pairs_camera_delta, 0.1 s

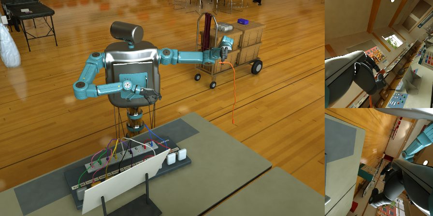R -29 -39 1819, 68 68 -26, 65 -40 65, 29, tips 16 16 107, 16 78 108, 6 44 74. L 340 -251 1593, -14 95 -27, 12 29 95, 1, tips 19 -34 107, 19 -56 108, 7 -45 62. Base. Camera 1244, 0 -85 -53

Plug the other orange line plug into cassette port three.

R: grip=+1 thumb thumb_x=+0 thumb_y=+0 thumb_z=+0 index index_x=+0 index_y=+0 index_z=+0 middle middle_x=+0 middle_y=+0 middle_z=+0 | L: position x=-6 y=+29 z=-14 rotation rx=-0.1 ry=-0.1 rz=-0.1 grip=-1 thumb thumb_x=+0 thumb_y=-7 thumb_z=-3 index index_x=+1 index_y=+6 index_z=-4 middle middle_x=+0 middle_y=+0 middle_z=+0 | base forward=+0 left=+0 turn_left=+0.0
